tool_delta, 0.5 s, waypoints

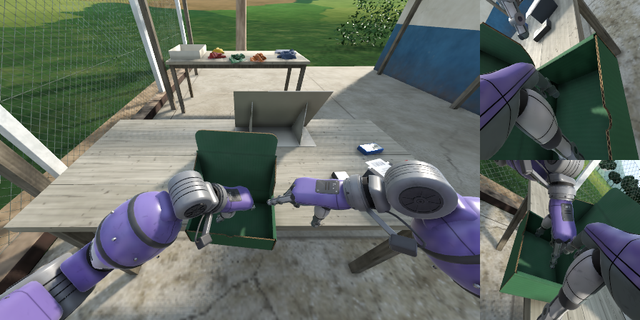R 129 364 201, -19 97 14, -90 -23 37, 71, tips 15 -12 123, 15 106 124, 6 44 74, -10 41 66. L -9 445 245, -9 97 23, -93 0 -37, 66, tips 16 10 124, 16 -97 126, 6 -43 75, -10 -40 66. Base. Head 0 43. Camera 1291, 0 68 73, 100 0 0

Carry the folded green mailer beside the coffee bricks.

R512499517512493480499t500500500i500500500r500500500 L483574449508497523506t498502499i499492498m500500500r500500499 B500500500
